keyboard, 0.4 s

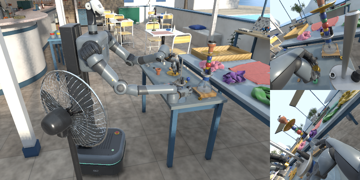R 349 642 1308, 1 9 100, 99 12 -2, 96, tips 17 -20 118, 30 113 119, 6 114 121, -19 114 117. L 333 577 1459, 16 96 -21, -73 -3 -68, 18, tips 16 -30 123, 25 -65 125, 6 -65 125, -14 -43 56. Base. Camera 1492, -1 45 89, 100 1 0

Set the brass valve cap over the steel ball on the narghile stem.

L> d2 r2 s24 i1 q1 l1 x15
